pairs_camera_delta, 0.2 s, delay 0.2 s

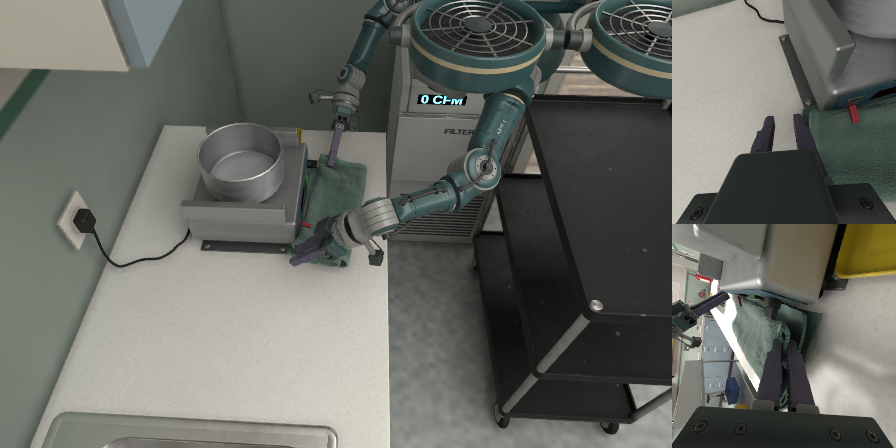R -13 -154 1207, -23 97 -12, -11 10 99, 6. L -78 64 996, -67 33 66, 25 -74 63, 24. Camera 1796, 0 -62 -79

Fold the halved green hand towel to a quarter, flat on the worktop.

R: position x=+0 y=+0 z=+0 rotation rx=+0.0 ry=+0.1 rz=+0.0 grip=+1 | L: position x=+30 y=+1 z=-19 rotation rx=-5.3 ry=+2.1 rz=-0.2
